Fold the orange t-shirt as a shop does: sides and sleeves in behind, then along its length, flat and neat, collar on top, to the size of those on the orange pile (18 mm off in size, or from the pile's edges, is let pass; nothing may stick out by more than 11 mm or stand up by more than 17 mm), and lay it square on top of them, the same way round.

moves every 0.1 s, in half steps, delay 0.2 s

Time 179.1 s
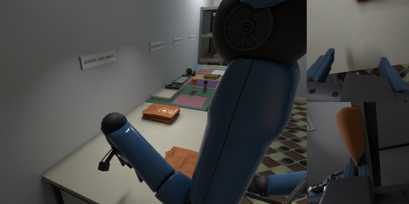C521 R552649419410503543502600499009e637587354 L477619387515596524570507429094e524587321

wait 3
R500498500
R500496500498500498500
R500494500498500496500
R500492500498500494500
R500492500496500494500
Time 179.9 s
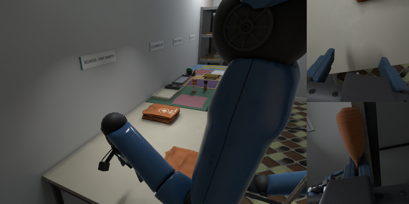C521 R551649419410504543503600498009e637587353 L477619387515596524570507429094e524587321

R498488500496498492500
R498486500496498490500
R498484500494500490500
R498482500494500488500
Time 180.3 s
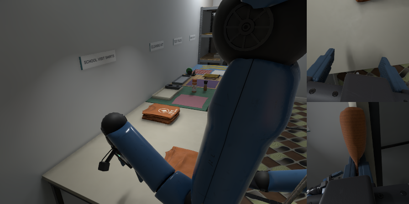C521 R551646419410511542510599495009e641585349 L477619387515596524570507429094e524587321

R498480500492500484500
R498478500492500484500
R496476502492500484500
R494474502492500482500
